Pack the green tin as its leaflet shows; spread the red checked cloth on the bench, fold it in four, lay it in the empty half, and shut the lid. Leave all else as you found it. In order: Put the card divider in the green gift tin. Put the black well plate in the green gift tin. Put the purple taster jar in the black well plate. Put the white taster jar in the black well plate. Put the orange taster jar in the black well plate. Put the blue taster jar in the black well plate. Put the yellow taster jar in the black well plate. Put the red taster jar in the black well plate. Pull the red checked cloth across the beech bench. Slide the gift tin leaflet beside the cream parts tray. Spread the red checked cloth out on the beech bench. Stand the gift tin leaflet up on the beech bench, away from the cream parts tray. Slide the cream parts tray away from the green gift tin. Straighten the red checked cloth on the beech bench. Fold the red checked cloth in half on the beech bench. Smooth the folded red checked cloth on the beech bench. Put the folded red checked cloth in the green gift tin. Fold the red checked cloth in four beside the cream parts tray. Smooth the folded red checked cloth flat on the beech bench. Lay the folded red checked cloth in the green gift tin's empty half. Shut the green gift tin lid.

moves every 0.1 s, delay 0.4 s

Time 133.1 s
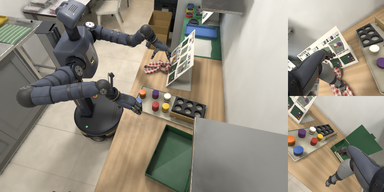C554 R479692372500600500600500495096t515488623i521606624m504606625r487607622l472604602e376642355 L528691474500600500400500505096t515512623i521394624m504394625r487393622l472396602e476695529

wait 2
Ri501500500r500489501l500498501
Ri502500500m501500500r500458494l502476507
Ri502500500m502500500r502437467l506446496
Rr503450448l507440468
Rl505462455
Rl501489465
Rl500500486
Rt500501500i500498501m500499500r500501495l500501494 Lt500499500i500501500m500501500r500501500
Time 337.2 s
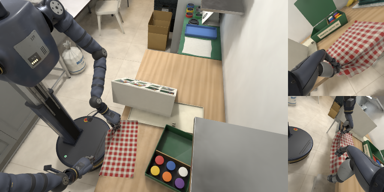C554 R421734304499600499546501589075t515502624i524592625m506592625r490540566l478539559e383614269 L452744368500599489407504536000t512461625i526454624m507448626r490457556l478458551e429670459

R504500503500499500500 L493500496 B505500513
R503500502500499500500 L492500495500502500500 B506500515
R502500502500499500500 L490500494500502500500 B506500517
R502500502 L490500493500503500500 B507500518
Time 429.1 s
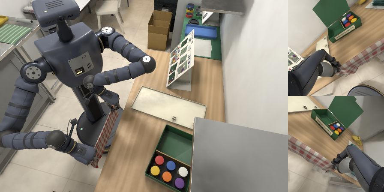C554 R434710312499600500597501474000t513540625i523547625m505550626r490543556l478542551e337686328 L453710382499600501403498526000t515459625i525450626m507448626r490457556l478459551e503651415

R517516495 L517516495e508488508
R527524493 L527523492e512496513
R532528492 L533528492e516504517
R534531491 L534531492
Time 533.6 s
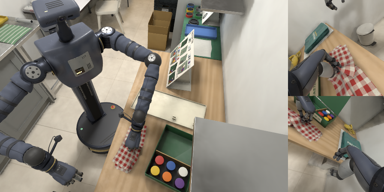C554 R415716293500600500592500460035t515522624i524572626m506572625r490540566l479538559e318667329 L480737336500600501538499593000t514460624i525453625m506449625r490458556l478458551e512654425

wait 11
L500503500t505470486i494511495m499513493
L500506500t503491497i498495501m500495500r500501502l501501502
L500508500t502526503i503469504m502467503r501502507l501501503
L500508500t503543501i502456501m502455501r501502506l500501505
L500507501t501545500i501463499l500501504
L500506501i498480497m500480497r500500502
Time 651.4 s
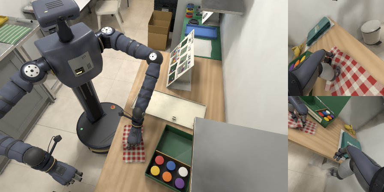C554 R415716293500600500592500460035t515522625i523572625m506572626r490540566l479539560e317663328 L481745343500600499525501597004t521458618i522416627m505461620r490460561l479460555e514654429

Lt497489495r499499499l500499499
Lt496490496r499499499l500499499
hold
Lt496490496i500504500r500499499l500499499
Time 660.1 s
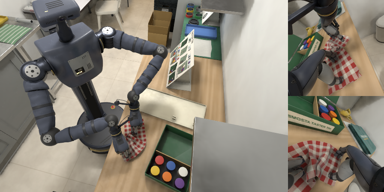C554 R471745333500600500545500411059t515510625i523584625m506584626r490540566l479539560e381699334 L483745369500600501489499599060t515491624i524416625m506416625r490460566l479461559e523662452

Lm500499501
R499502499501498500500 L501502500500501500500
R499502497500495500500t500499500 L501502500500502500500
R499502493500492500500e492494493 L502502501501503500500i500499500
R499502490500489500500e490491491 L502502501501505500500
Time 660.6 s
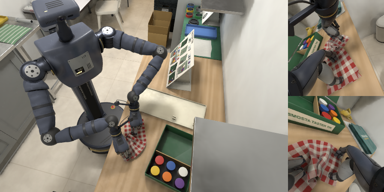C554 R471746333500600500545500411059t515510624i523584625m506584625r490540566l479539560e381699335 L482745369500600500489500599059t515491624i524416625m506416625r490460566l479461559e523663452

R499502488500486500500 L503502501501506500500
R499502487500484500500t499501500 L503502501500506500500
R499502485500484500500 L503502501500507500500
R499502485500484500500m499502501 L504502501501507500500m500499500
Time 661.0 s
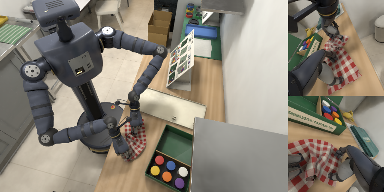C554 R471746331500600500553500415061t516508624i523584625m507584625r490540566l479539560e379698333 L483745369500600500492500600060t515491624i524416626m506416625r490460566l479461559e523662453

R499502484500484500500t499502500 L504502501501507500500i500501499
R499502483500484500500 L504502502501507501500
R499502483501483500500 L504502502501507501500
R500502483500483501500 L504502502501507500500e500489496
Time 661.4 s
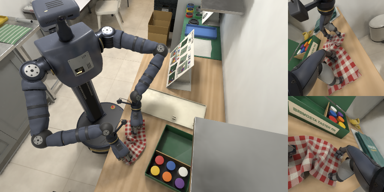C554 R471746326500600500570500429061t515508624i523584625m507584625r490540566l479539560e374694329 L484745370501600499502501600060t515491624i524415626m506416625r490460566l479461559e524660453

R500503482500484500500 L504502502501507500500e500488496
R501503482501485500500 L504502502500507500500t499500501i500500501e499487494
R501502483500487500500 L504502502500506500500e499488495
R501502485500488500500 L504502501501505500500e499490495
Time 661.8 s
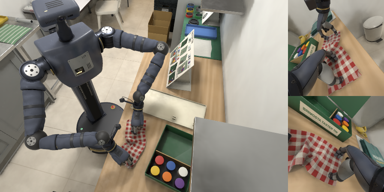C554 R470746319500600500585500448060t515509624i523584625m506584625r490540566l479539560e370690326 L485745370500600500512500599060t515491624i524416625m506415625r490460566l479461559e524656453

R500502488500491500500 L504503501501504500500m500501500e499494496
R500502491500493500500m500502500 Lt499500499e500497497
R500502494 L502503501500501500500
L502503501500501500500
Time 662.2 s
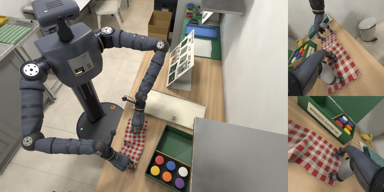C554 R471746313500600500594500466060t515510624i523584625m506584625r490540566l479539560e369686324 L486745371500600500521500598060t515490625i524416626m506415625r490460566l479461559e524651451

Li500500499m500501500
Lt499501500
Rm501500501 Lm500502500
hold
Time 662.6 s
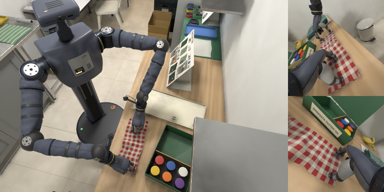C554 R471746310500600500597500474060t515510624i523584625m506585625r490540566l479539560e369684323 L487745371500600500525500597060t515490624i524416626m506415625r490460566l479461559e524649450

R500502499500499500500
R499502497500498501500 L501502501501501500500i500500501
R499502494500496501500m500501500 L501502501501502500500m500501501
R499502494
R499501497t500499500 L500501500
R499494499 L500495501
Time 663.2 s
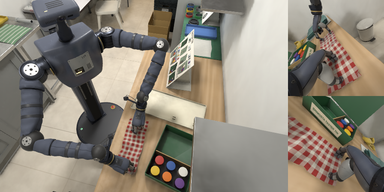C554 R471746310501600500597499475060t515510624i523584625m507585626r490540566l479539560e369684323 L487745371500600500525500597060t515491624i524416625m506416625r490460566l479461559e524649450

R499486499m499500500 L500487501t501500500e502494507
R498477499 L500478499e502493509
R495472500e493486493 L499476497m500499499e502491508
R481474496501502500500m500499500 L497481486e499498497
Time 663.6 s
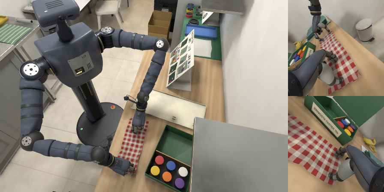C554 R471746308500600500598500478060t515510624i523584625m507585625r490540566l479539560e369684323 L487745371500600500527500596060t514491624i524416626m506416626r490460566l479461559e523647449

R466478490501504500500 L494489473499499500500e496504485
R455483487500504500500 L491497466e492506474
R452483487500504500500 L491500463500499500500e488503467
R451484487501505500500 L491501463
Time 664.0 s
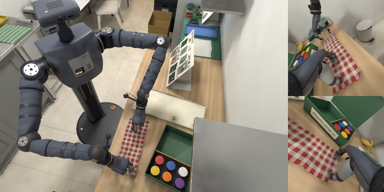C554 R470737308500600500598500478060t515509624i523584625m506585625r490540566l479539560e367680321 L487738371500600501526500596060t515491624i524416626m506416626r490460566l479461559e524644452

R452483488501505500500 L492501464499499500500
R452483488500505500500 L494501469
R452483488500504501500 L495501476
R453484487500504501500e460479512 L497500487
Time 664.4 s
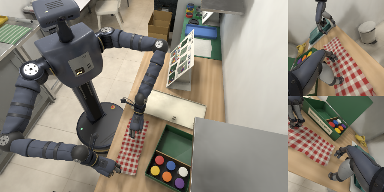C554 R453729303500600499596500472060t515509624i523584625m506584626r490540566l479539560e350674319 L484735357500600500525500597060t515491624i524416626m506416625r490460566l479461559e521646442

R455485488501504500500e464477513 L499500496
R463487491501504500500e472483512
R474491494500503500500
R487496496
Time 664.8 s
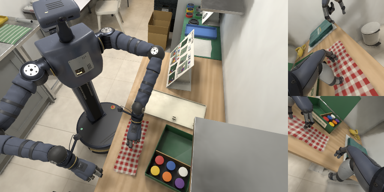C554 R432722298500600500594500466060t515509624i523584625m506584626r490540566l479539560e331667322 L481736344500600500525500597060t515491624i524416626m506416625r490460566l479461559e515647431

R496499498
hold
R500500500
L500501500t500503500i500496499m500496500
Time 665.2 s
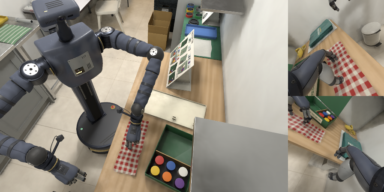C554 R416716294501600500592499460060t515509624i523584625m506584626r490540566l479539560e318660327 L481736343500600499525501597060t515491624i524416626m506416625r490460566l479461559e515647430

L500507500500499500500t500507500i500492499m500493500
L501514501i500493500
L501518501
L501518500
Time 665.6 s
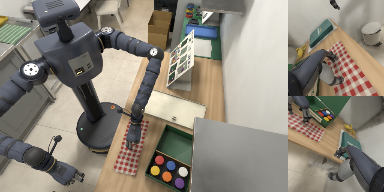C554 R415716293500600500592500460060t515509624i523584625m506584626r490540566l479539560e317660328 L481736343500600499525501597060t515491624i524416626m506415625r490460566l479461559e515647430

L500515500
L500512500
L500507500
hold
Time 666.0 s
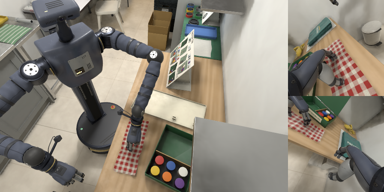C554 R415716293500600500592500460060t515509624i523584625m506584626r490540566l479539560e317660328 L481742343500600500524501597074t515498624i524408625m506409625r490460566l479461559e514651429

L500502501
Lm500499501
Lt500496500i500503500m500503501
Lt500487500i500511500m500512500
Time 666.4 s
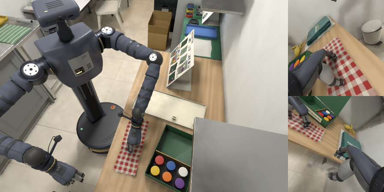C554 R415716293500600500592500460060t515509624i523584625m506584626r490540566l479539560e317660328 L481746343500600499524501597075t515498624i524408626m506409625r490460566l479461559e514655429

Li500511500m500512500
Lt500488500i500511500m500512500
Lt501495500i500502500m500502500
Lt501483498i499508499m500507498r500500498l500500499
Lt502471495i499513498m499513497r500500497l500500497
Lt503469492i499516497m499515496l501500497
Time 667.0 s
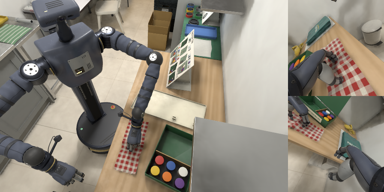C554 R415716293500600500592500460060t515509624i523584625m506584626r490540566l479539560e317660328 L481745343500600499524501597055t515490624i524418626m506419625r490460566l479461559e514655429

Lt502481495i499512498m500511498r500500497
Lt498520504i501492502m501491503r500500502l500501502
Li501486503r500500502
Li502484503
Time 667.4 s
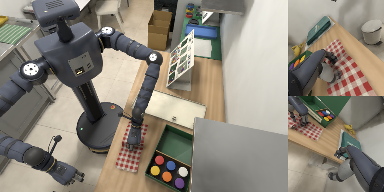C554 R415716293500600500592500460060t515509624i523584625m506584626r490540566l479539560e317660328 L481746343500600499524501597022t516467622i523430624m506431623r490460564l478460557e514655429

Lt500509501i501488501m500496501r500500502l500500502
Lt500505500
Lt500503500
Lt500503501i501497500
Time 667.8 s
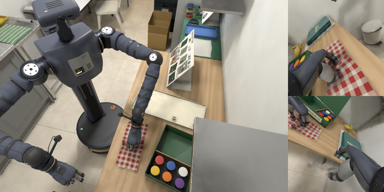C554 R415716293500600500592500460060t515509624i523584625m506584626r490540566l479539560e317660328 L481745343499600499524501597035t515477624i523427625m507426625r490460565l479461558e514655429

Li501498500
Lt501501501i501500500m499500500
Li500503500
Li499505500
Li499505500
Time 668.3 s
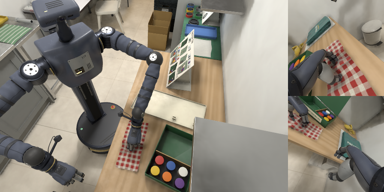C554 R415716293500600500592500460060t515509624i523584625m506584626r490540566l479539560e317660328 L481745343499600499524501597045t515482624i524420626m507424625r490460566l478461560e514655429

hold
Li500503500
Lt501501500
hold
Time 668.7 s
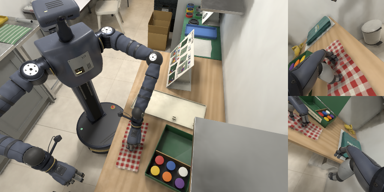C554 R415716293500600500592500460060t515509624i523584625m506584626r490540566l479539560e317660328 L481745343500600499524501597044t515482625i524421626m506424625r490460566l478461560e514655429

hold
Li499501499
hold
Lt501500500
Li500499500m501500500
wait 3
Lm500501500
hold
hold
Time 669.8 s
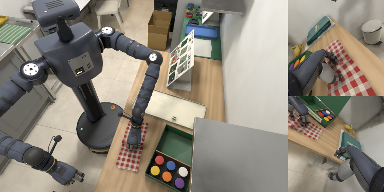C554 R415716293500600500592500460060t515509624i523584625m506584626r490540566l479539560e317660328 L481745343500600499524501597042t515482624i523425625m507425625r490460566l478461560e514655429

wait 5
Lm499500500
hold
hold
Lt501500500m500499500
hold
L500502501500499500500
hold
L500502500500500500500
hold
hold
Lm501500501
Li501499501
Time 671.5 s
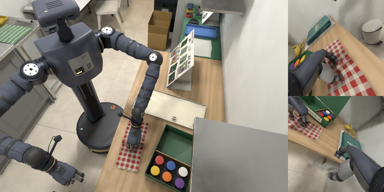C554 R415716293500600500592500460060t515509624i523584625m506584626r490540566l479539560e317660328 L481745343500600500523500597042t515482624i523425625m506424625r490460566l478461560e514655429

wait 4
Li500499500
hold
hold
Lt499500500m499499500
hold
hold
hold
Lm500499500
hold
hold
hold
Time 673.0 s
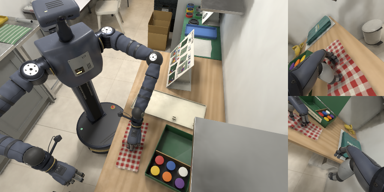C554 R415716293500600500592500460060t515509624i523584625m506584626r490540566l479539560e317660328 L481745343500600499523501597042t515482624i524425626m506424625r490460566l478461560e514655429

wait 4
Lm501500500
hold
Li500498499
hold
Lt500499501
Li500500501
Li500501501
hold
Lm499500500
Lt500500499i500501500
hold
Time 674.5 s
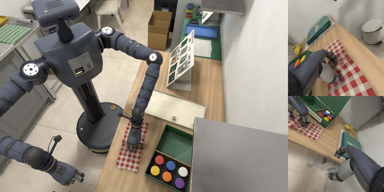C554 R415716293500600500592500460060t515509624i523584625m506584626r490540566l479539560e317660328 L481745343500600500523500597043t515482625i524423625m507424625r490460566l478461560e514655429

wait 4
Lm501500500
hold
Li500501500
Lt501500500
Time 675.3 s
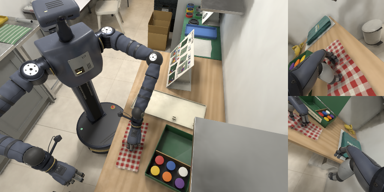C554 R415716293500600500592500460060t515509624i523584625m506584626r490540566l479539560e317660328 L481745343500600499523501597042t515482624i524424625m506425625r490460566l478461560e514655429

hold
Lm499500500
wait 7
Li500502499
hold
Lt500500501
Li500499501
hold
hold
hold
Li500499500
hold
hold
hold
Lt501501499
hold
hold
hold
hold
hold
Lm501500500
Li500498500
Lt500500501
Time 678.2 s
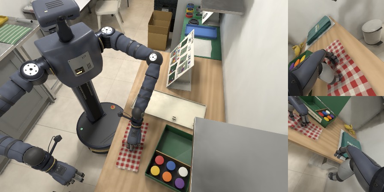C554 R415716293500600500592500460060t515509624i523584625m506584626r490540566l479539560e317660328 L481745343500600499523501597042t515482624i524425625m506425625r490460566l478461560e514655429

hold
hold
hold
Li500501500
Lm499500500
hold
hold
Lt500501500
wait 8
Lt500501499
hold
hold
hold
hold
Lt500504500i500495500m501494500
Lt500504501i500494501m501493501
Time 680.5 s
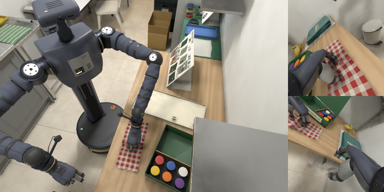C554 R415716293500600500592500460060t515509624i523584625m506584626r490540566l479539560e317660328 L481745343500600499523501597042t515482624i524425625m506425625r490460566l478461560e514655429

Lt500504501i500493501m501493501
Lt500503501i500495500
Lm500497500
hold
Li500501500m499499500
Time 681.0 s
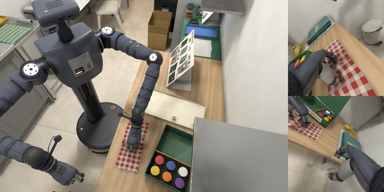C554 R415716293500600500592500460060t515509624i523584625m506584626r490540566l479539560e317660328 L481745343500600499523501597050t515486624i524421626m507420625r490460566l478461560e514655429

Li500502500
Lt501500500i500501500
Lt501495500i500502500m500502500r500500499l501499499
Lt501492499i500503500m500504499r500500497l501500497
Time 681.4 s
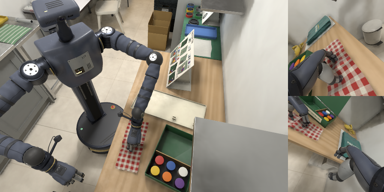C554 R415716293500600500592500460060t515509624i523584625m506584626r490540566l479539560e317660328 L481745343500600500523500597054t515487625i524418625m506417625r490460566l478461560e514655429

Lt501485498i500506500m500507499l501500497
Lt502475494i499512498m500512497r500500497
Lt502472492i499517497m500515497r500500497l500500497
Lt502477493i499516497m500514497
Li499512498m500511498r499500497l500499498
Lt501492498i499509499m499509499r499500497l501499498
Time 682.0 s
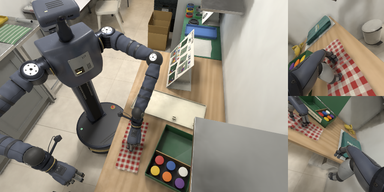C554 R415716293500600500592500460060t515509624i523584625m506584626r490540566l479539560e317660328 L481745343500600499523501597038t516476623i524422625m506423624r491460564l479461557e514655429

Lt500492497i499509498m499508498l501499498
Lt501490496i499511497m500509498r500499497l500499498
Lt501488495i499512497m500509497
Lm500510497l500499499
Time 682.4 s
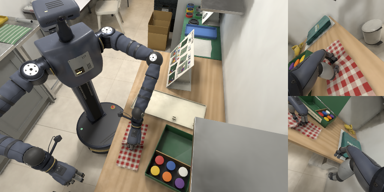C554 R415716293500600500592500460060t515509624i523584625m506584626r490540566l479539560e317660328 L481746343500600500523500597000t517453617i523437623m506438622r490460560l479460554e514655429

Lt501486494i499513496m499510496r500499499l500499499
Lt501485494m499511496
Li498513495r500499499
Li498514495m500511495r500498499
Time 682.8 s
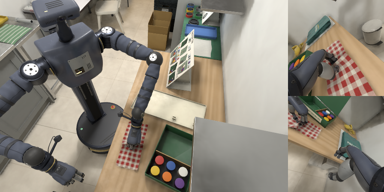C554 R415716293500600500592500460060t515509624i523584625m506584626r490540566l479539560e317660328 L481746343500600499523501597000t518454619i523439624m506440623r490459557l479459552e514655429

Lt501484492m500512494
hold
Li498515495
hold
hold
Lt501483492
hold
Li498515494
hold
Lm500512494
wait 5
L500496500e500492500
L500489500
L500484500
L500482500i499516494
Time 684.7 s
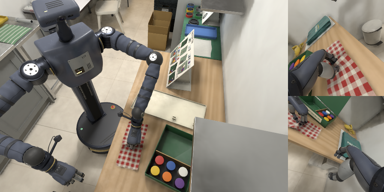C554 R415716293500600500592500460060t515509624i523584625m506584626r490540566l479539560e317660328 L481745343500600499523501597000t518453620i523439625m506441624r490457556l478458551e514655429

L500483500
L500486500
L500491500m499512494
L500497500t500482491
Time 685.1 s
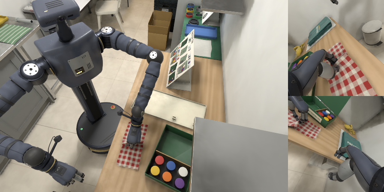C554 R415716293500600500592500460060t515509624i523584625m506584626r490540566l479539560e317659328 L481741343500600500523500597000t518453620i523439625m506441624r490457556l478458551e514651429

hold
hold
hold
L500490500
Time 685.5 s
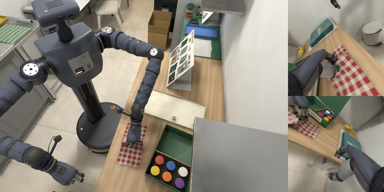C554 R415716293500600500592500460060t515509624i523584625m506584626r490540566l479539560e317659328 L481736343500600500523500597000t519454620i525439625m506442624r490457556l478458551e515648430

L500479500
L500470500e501479504
L500467501
L500465501
L500465501
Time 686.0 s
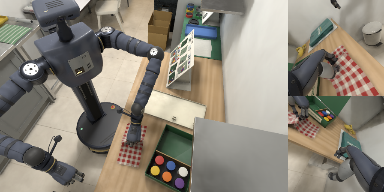C554 R415716293500600500592500460060t515509624i523584625m506584626r490540566l479539560e317659328 L481735343500600500523500597000t519454620i525439625m506442624r490457556l478458551e515647430

L502465501500497500500
L504467502500494500500e499477508
L507473504500489500500
L509480505500485500500
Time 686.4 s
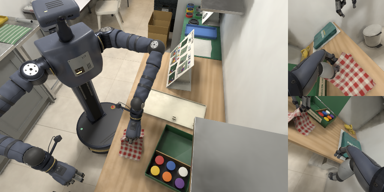C554 R415716293500600500592500460060t515509624i523584625m506584626r490540566l479539560e317660328 L481721343500600499523501597000t519454620i525439625m506442624r490457556l478458551e516638433

L511486506500483500500
L511489506500483500500
L511492506500484500500
L511493505499484499500
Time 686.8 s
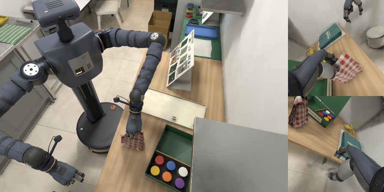C554 R415716293500600500592500460060t515509624i523584625m506584626r490540566l479539560e317660328 L483707344500600499514501599000t519454620i525439625m506442624r490457556l478458551e516629437

L511495506500483499500e499493503
L511495506500483500500e498493501
L510496506500483500500e498493501
L511496506500483500500
